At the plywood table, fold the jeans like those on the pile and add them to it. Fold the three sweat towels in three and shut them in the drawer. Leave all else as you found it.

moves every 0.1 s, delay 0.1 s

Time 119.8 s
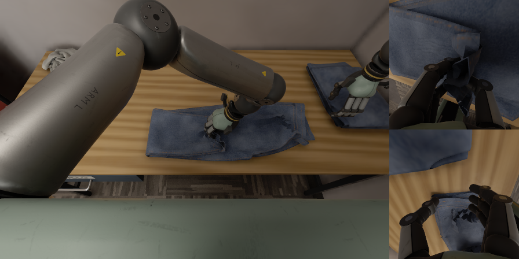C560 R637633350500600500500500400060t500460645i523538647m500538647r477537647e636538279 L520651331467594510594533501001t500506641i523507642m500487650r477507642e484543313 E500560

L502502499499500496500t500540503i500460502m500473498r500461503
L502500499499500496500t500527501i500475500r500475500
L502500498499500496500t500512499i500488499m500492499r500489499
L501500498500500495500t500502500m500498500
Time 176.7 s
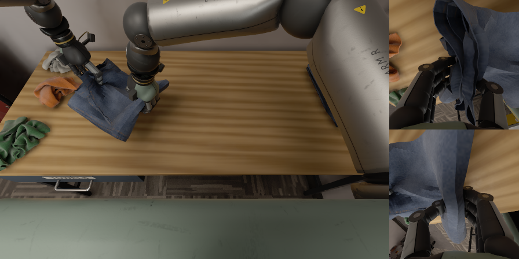C560 R457623343471595515584533457010t500483642i523507645m500511646r477509645e548534319 L408622370510599495588489454015t500526644i523497646m500493646r477497646e397521302 E500560

Re491473491
Re488473489
Re487473487
R502498499e485475486
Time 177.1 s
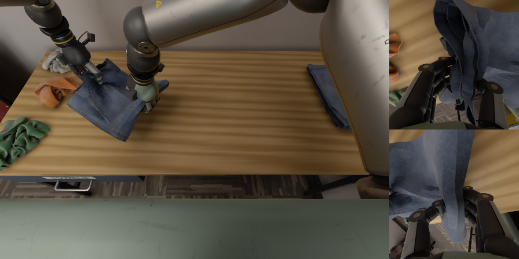C560 R456623343471595515584533458010t500483642i523507645m500511646r477509645e545522316 L408622370510599495588489454015t500526644i523497646m500493646r477497646e397521302 E500560

Re487480488
hold
R503498499
hold
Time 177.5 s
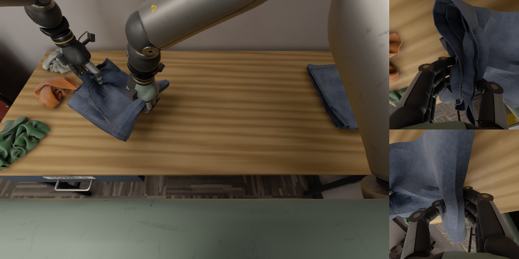C560 R457623343471595515585533458010t500483642i523507645m500511646r477509645e540514311 L408622370510599495588489454015t500526644i523497646m500493646r477497646e397521302 E500560

L501497499
hold
hold
B501499498
B504497491
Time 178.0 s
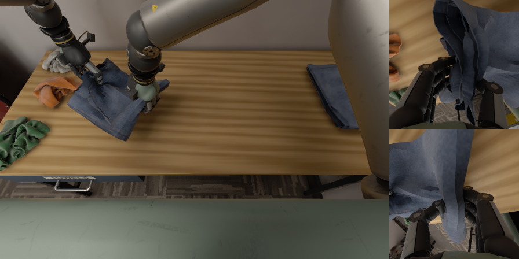C560 R457623343471594515584533458010t500483642i523507645m500511646r477509645e540514311 L408622370510599495588489454015t500526644i523497646m500493646r477497646e397521302 E500560

B509494482
B514490473
B518487465
B522484457
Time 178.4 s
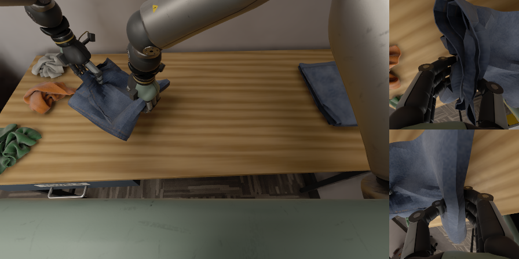C560 R457623344471595515585533458010t500483642i523507645m500511646r477509645e542514312 L409622371510599495588489454015t500526644i523497646m500493646r477497646e399521303 E500560

B525481449
B529479442
B531477437
Rt500526486 B533474432
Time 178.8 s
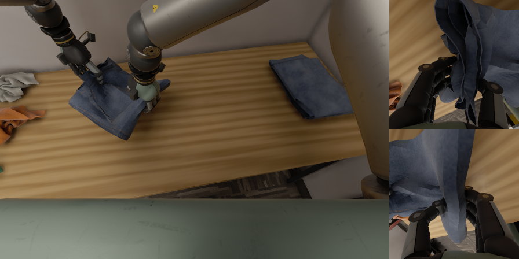C560 R457623344471595515585533458010t500483642i523507645m500511646r477509645e541514311 L409622371510599495588489454015t500526644i523497646m500493646r477497646e398521302 E500560

B535472428
B537471423
B538470421
B539469420
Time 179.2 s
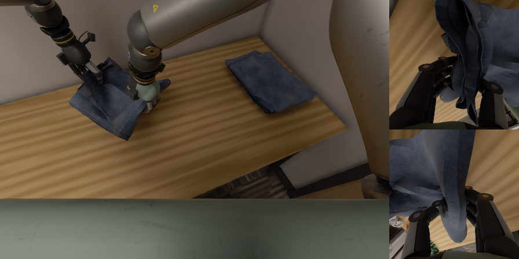C560 R457623343471594515585533458010t500483642i523507645m500511646r477509645e541514311 L409622370510599495588489454015t500526644i523497646m500493646r477497646e398521302 E500560

B539470420
R501497497500501500500i500486494 B538470420
R501497497 B537470422
Rt500526487 B537471425
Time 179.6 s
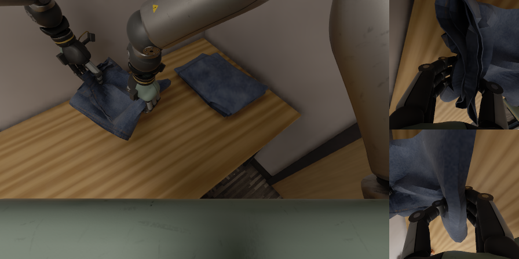C560 R457623343471595515584533457010t500483642i523506645m500511646r477509645e541514310 L408622370509599495588489454015t500526644i523497646m500493646r477497646e398521301 E500560

Ri500486493 B535473429
Rm500481492 B532475433
Lr500516492 B530477438
B528480444
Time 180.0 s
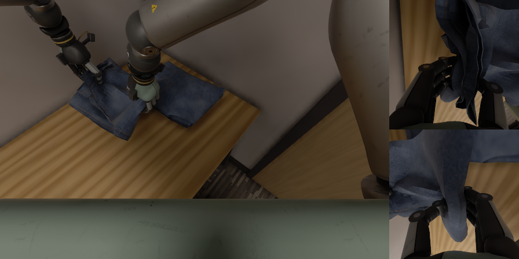C560 R457623343471595515584533457010t500483642i523506645m500511646r477509645e540514310 L408622370509599495588489454015t500526644i523497646m500493646r477497646e397521301 E500560

B524482451
B520485458
B517488467
Rr500486493 Lm500519491 B513491476
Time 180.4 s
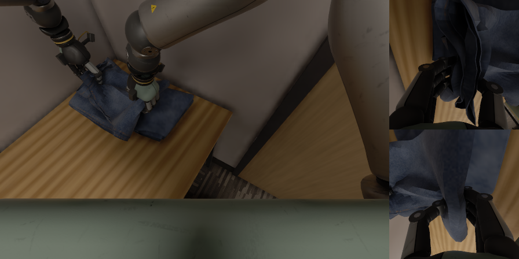C560 R456623343471595515584533457010t500483642i523506645m500511646r477509645e540514310 L408622370509599495588489454015t500526644i523497646m500493646r477497646e397521301 E500560

B508494484
B503498492
hold
hold
